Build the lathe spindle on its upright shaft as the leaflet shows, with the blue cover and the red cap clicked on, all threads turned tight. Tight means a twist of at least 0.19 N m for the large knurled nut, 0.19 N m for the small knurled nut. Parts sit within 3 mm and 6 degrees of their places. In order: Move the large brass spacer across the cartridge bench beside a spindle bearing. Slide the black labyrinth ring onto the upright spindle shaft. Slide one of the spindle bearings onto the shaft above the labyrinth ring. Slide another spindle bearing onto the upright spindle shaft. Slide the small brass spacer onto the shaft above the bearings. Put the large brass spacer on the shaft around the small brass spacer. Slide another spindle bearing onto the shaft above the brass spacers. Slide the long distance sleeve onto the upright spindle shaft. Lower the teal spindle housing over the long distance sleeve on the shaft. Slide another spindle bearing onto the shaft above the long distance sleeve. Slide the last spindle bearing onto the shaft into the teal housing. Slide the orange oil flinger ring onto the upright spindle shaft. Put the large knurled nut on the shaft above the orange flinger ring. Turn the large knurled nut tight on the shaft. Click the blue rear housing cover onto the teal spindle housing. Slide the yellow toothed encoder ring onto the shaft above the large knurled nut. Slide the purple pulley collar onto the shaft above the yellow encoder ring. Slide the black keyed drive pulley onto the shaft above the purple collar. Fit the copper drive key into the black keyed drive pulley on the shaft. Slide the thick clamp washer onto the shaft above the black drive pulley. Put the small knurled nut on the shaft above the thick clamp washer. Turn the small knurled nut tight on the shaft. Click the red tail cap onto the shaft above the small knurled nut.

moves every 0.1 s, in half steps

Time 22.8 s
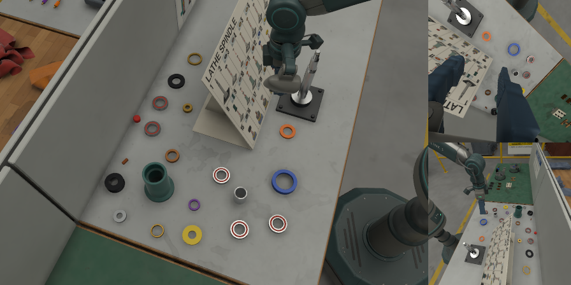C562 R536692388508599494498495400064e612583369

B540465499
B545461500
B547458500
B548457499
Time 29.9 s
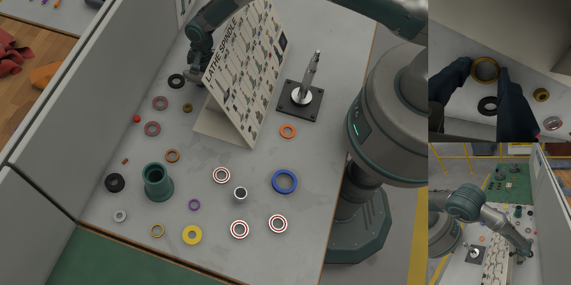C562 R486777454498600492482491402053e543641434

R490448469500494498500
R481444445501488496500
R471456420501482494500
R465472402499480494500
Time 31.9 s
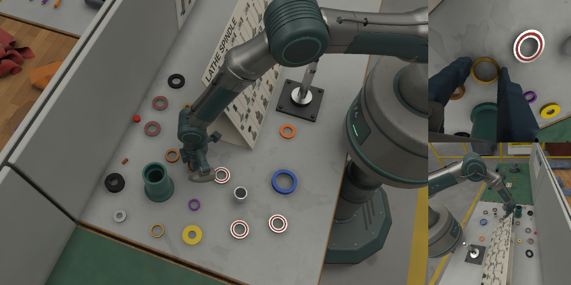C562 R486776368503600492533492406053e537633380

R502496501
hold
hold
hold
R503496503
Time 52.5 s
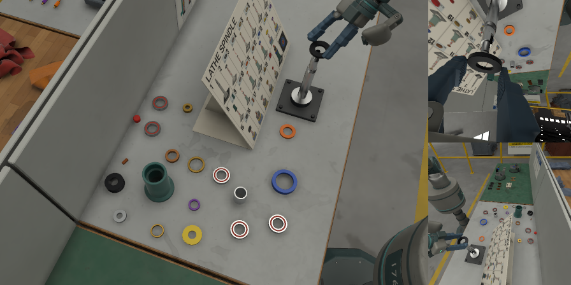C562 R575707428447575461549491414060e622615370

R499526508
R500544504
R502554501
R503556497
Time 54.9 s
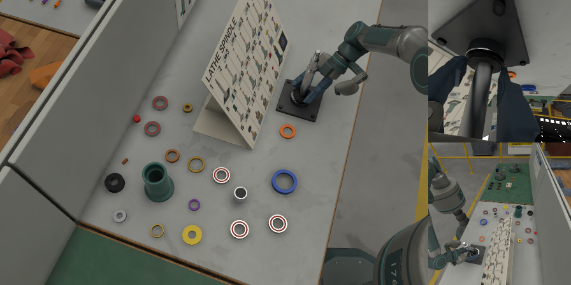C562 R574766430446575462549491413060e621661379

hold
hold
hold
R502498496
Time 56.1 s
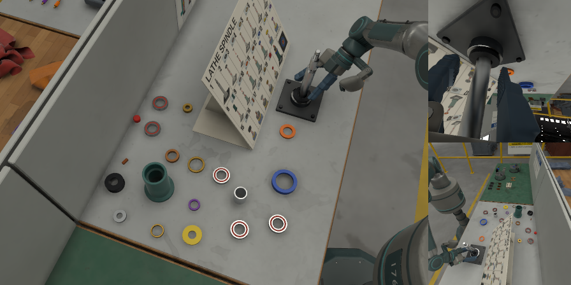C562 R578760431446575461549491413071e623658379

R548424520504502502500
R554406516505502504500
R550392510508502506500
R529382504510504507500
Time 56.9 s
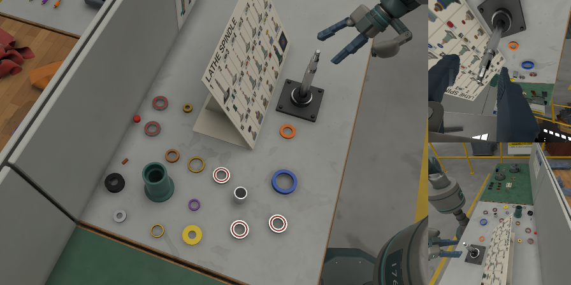C562 R583715432439575474546507412071e629616371

R425426450506498506500
R418462432502498504500
R417494420501496503493
R421520414499496502500
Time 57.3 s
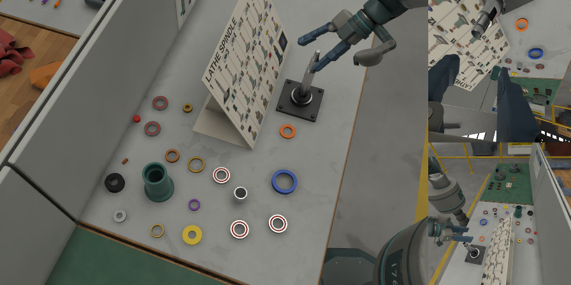C562 R564710417438574474548510413067e621602363

R425534412496496499500
R431542411496496499500
R433546411496496499500
R434550412494498498500
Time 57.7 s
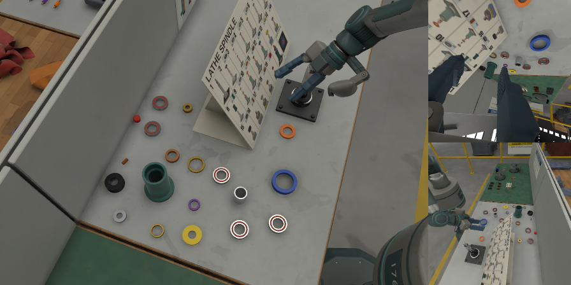C562 R550718400439574471550507414064e610601359

R436554414494498498500
R437554414495498497500
R436554415495498497500
R437558417497498498500
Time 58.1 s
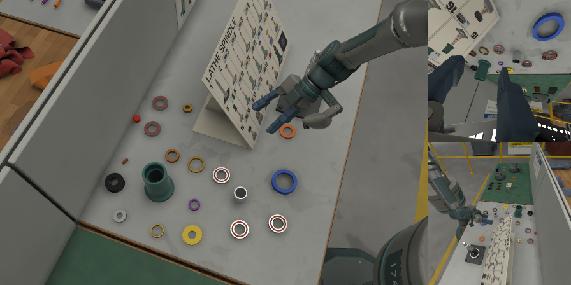C562 R536731382442574467551502414064e597605356

R436562420497498498500
R437566424497500498500
R435570430497502498500
R432576442499502497500
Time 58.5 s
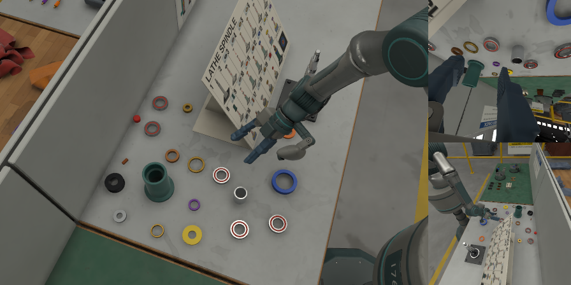C562 R519748364444575465552498414064e583614353

R431578452499502497500
R440576464501504498500
R454572475
R471560487
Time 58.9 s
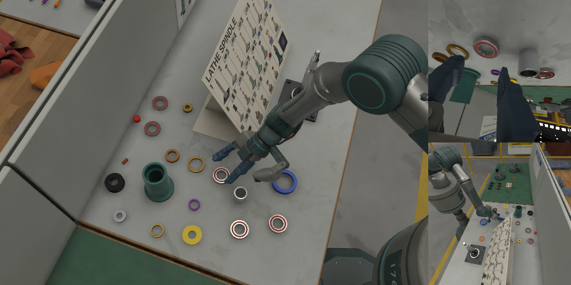C562 R506766357445576465550497414064e570629350

R485544494499502502500
R496522498
R501504498502502501500
hold
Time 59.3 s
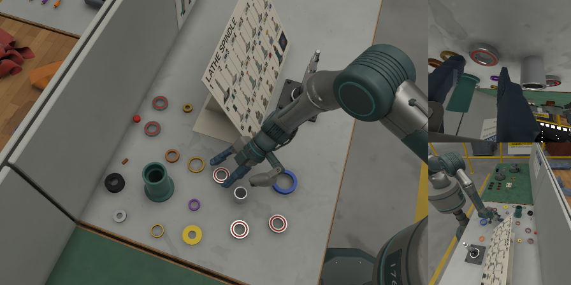C562 R505770357444575466549497413064e568636351

hold
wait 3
R500498500
hold
hold
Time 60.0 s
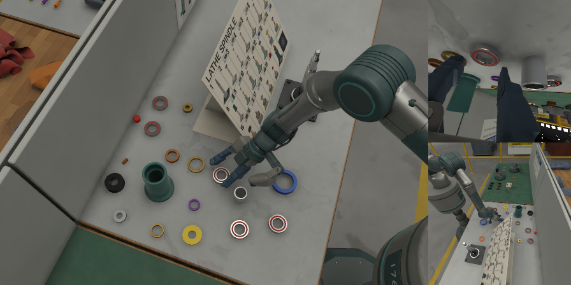C562 R505770357444576466549498413064e568636350

hold
R501504503
R498514508
R499520506
R500518500
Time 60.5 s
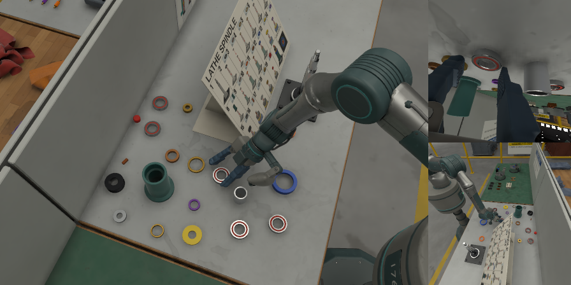C562 R504773358444576466549497413064e568639351

R504512497
R502504496
hold
R501502498
R501502498500500500482
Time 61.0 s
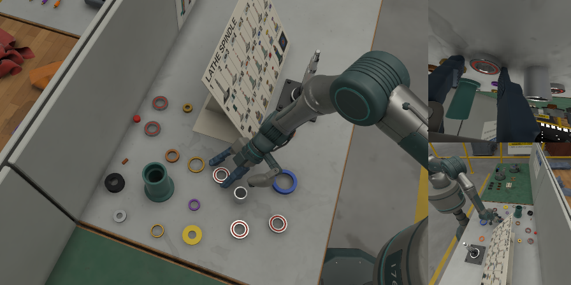C562 R504775358444575466549498413064e568641351

hold
hold
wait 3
R501502498500500500492
hold
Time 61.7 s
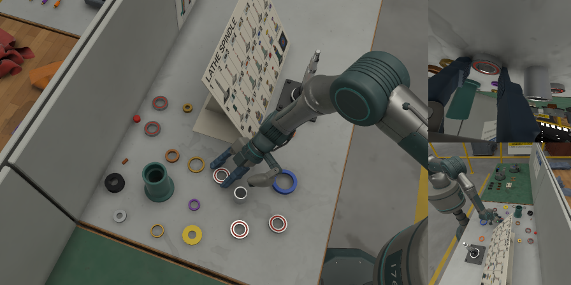C562 R504775358444575466549497413053e568641352

hold
R503480499
R506456501
R521430508500498500500
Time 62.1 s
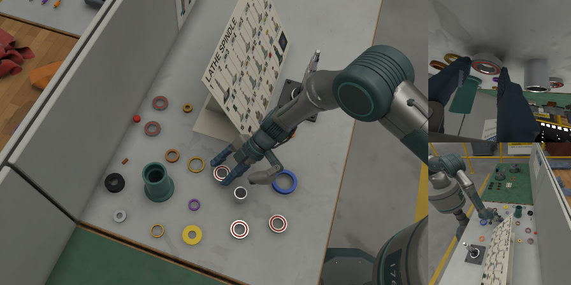C562 R505769359444575466549497413053e569637351

R539418515
R556412526497498501500
R566412534496496500500
R570414543496496500500
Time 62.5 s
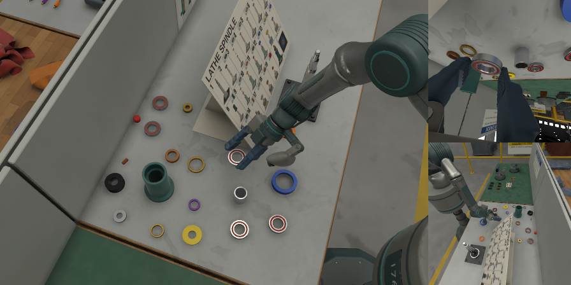C562 R517751365444575464551496414053e578621354

R570418551496496500500
R570422557
R566426564
R565430570
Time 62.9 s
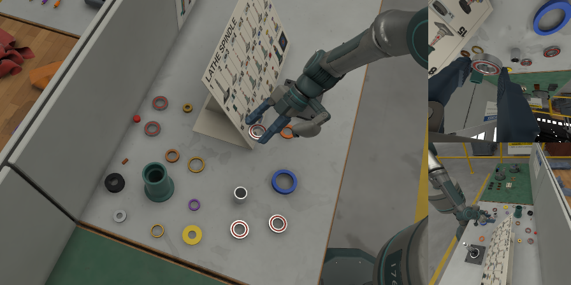C562 R532735378445574462552495415053e592610357

R564432574499500502500
R564434574
R563436576
R563436576502500501500
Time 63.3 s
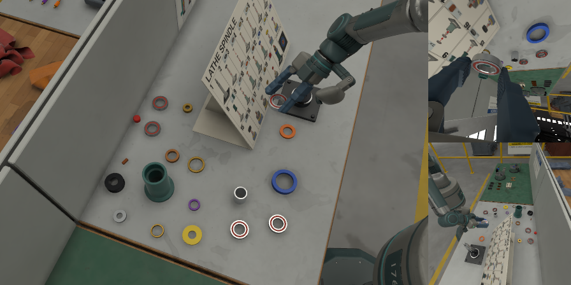C562 R545721395444573461552495415053e604605360

R563436576
R564436577503502499500
R566440578
R566444578503502499500
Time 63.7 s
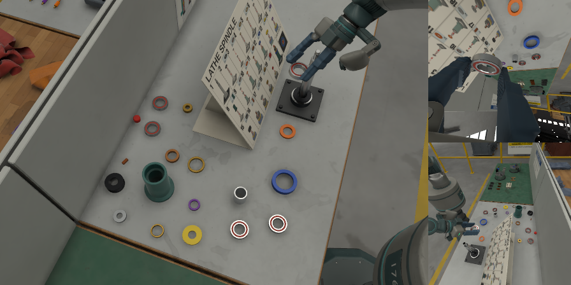C562 R559708413444574463551496414053e614604362

R566452578
R562468573504502500500
R555486564
R537506541503502499500
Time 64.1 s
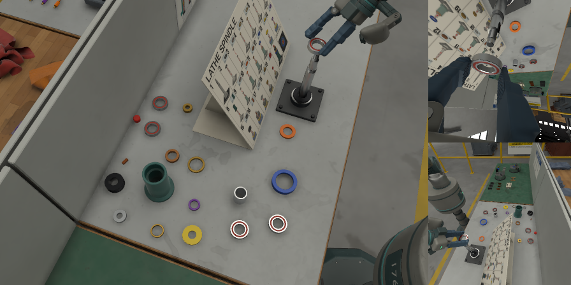C562 R572703428444575465550497414053e621610367

R523524521
R508520506502502501500
hold
hold
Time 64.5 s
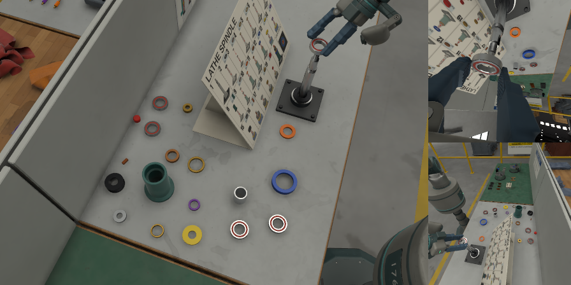C562 R574707430444575466549497413053e623614370

hold
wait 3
R503496495
hold
hold
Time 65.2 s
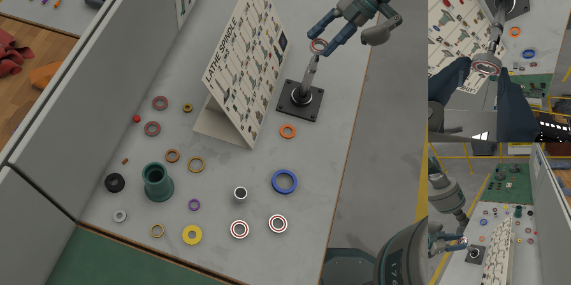C562 R574707430444575466549497413053e623613369

hold
R504512497
R505530498
R505546498
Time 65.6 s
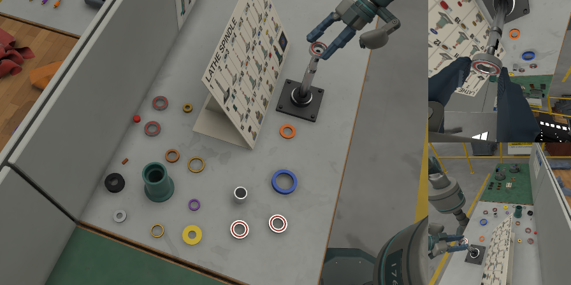C562 R574712430444575466549497413053e623615370

R503554499
R503556499
R504550497
R504540497
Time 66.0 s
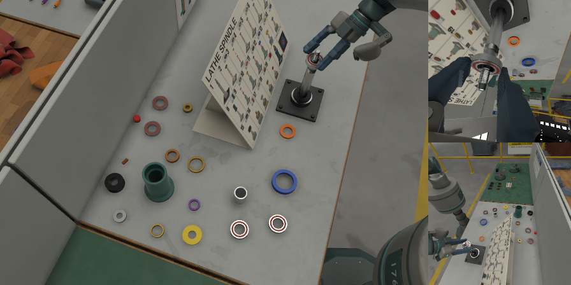C562 R574724430444575466549497413053e623623373

R502530496
R502524496
R502522496
R502524496
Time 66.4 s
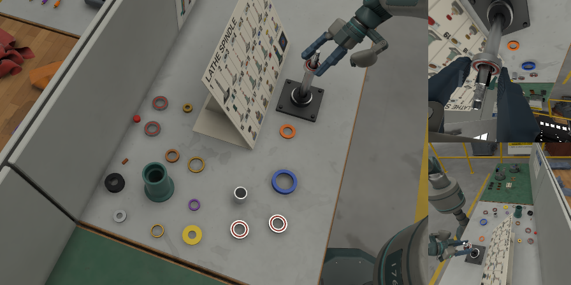C562 R574730430444575466549497413053e622627375

R504528497
R503536499
R504548497
R504558497
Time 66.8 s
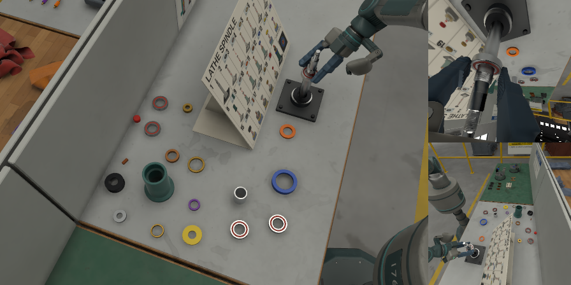C562 R574740430444575466549497413053e622634376

R504566497
R504570497
R505566496
R504558496
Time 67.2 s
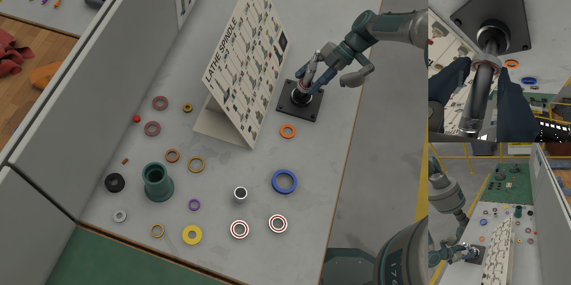C562 R574753430444575466549498413053e622646378

R505546496
R505536496
R505526496
R505518496
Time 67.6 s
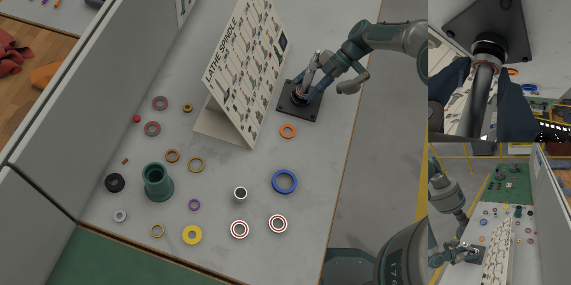C562 R574763430443575466549498413053e622654379

R503510495501500498510
R503504495
hold
hold
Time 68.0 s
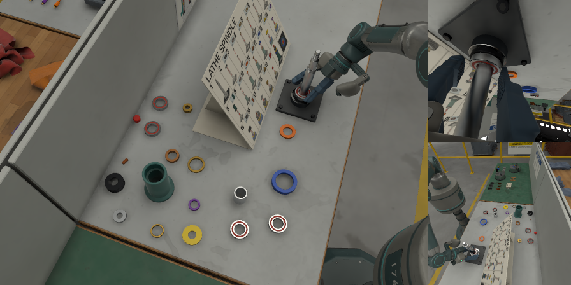C562 R574764430444576466549498413063e622656379

hold
R502496496
R504496493
hold
hold
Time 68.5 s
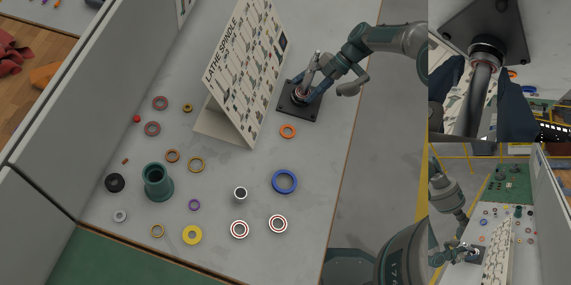C562 R574764429444576466549498413063e622655379

hold
R514478503
R526456511
R539434520501498503500
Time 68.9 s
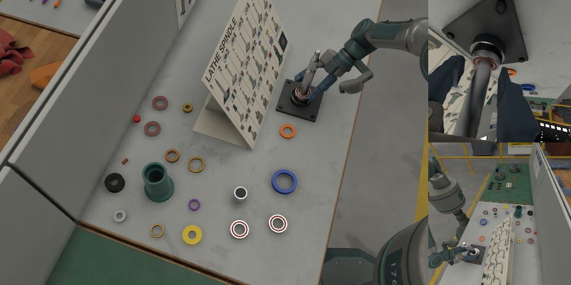C562 R577760431444576466549498413063e623652379

R545420521503496504500
R551404520506492506500
R551394515508488507500
R542386507510484506500
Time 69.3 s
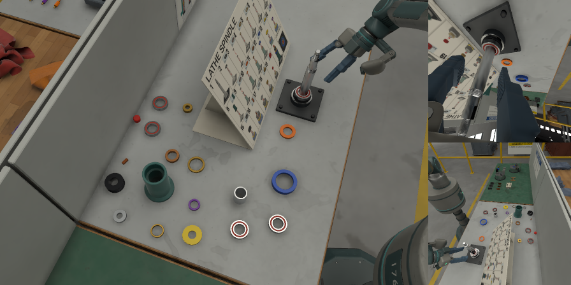C562 R586743435443575467553502415063e630639378

R524382500513480506500
R493384487512476507500
R465394473512472505500
R438418454507468502500
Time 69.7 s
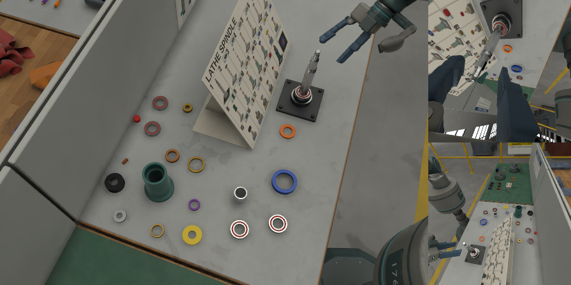C562 R588719434445576465565513425063e629621373

R424446435504464499500
R422480417502462496500
R430506407500462496500
R439524401497462495500
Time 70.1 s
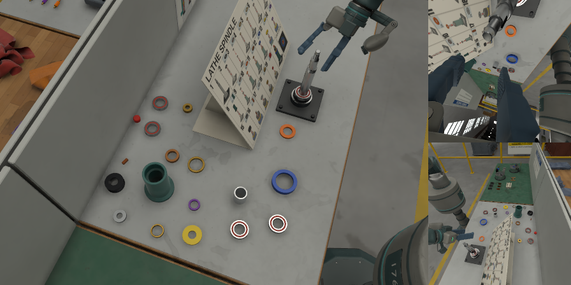C562 R570711416459578453585513449063e616613368

R446534399497464493500
R451540399497464492500
R451544400496466495500
R451546401497468495500
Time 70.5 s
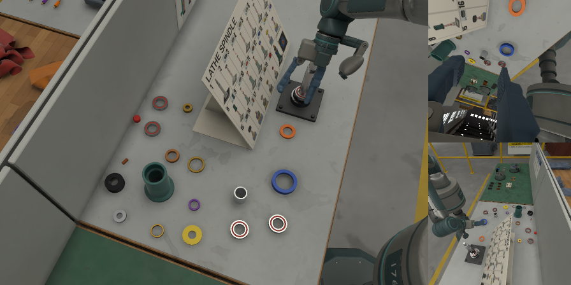C562 R558720395477579443596508473063e602612363

R452548401497468494500
R452548404497470496500
R453550404498470496500
R455552404498470496500
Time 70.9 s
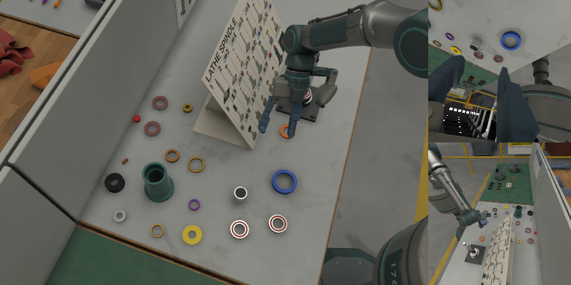C562 R548730377493578438600504494063e587616357

R458554404498470496500
R461556404498472496500
R461556406498472496500
R463558406499472496500
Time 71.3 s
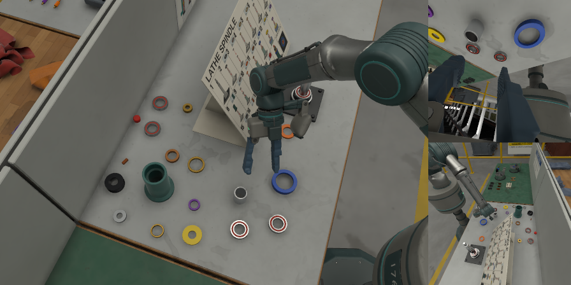C562 R539743356510577437599500516063e571623349

R462558406498472498500
R462560405498472498500
R464560409501472498500
R470560420500476500500
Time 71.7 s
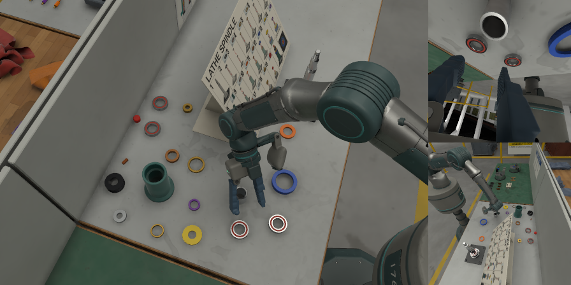C562 R529758333528576441592497540063e557635337

R478556436500482500500
R488550458500490500500
R493540477499494502500
R498522490
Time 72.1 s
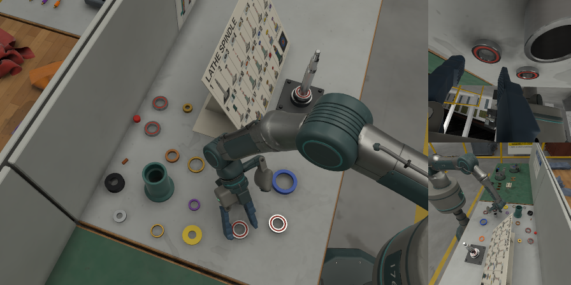C562 R525770323534575444587497549063e550645331

R500506496
hold
hold
R498504504
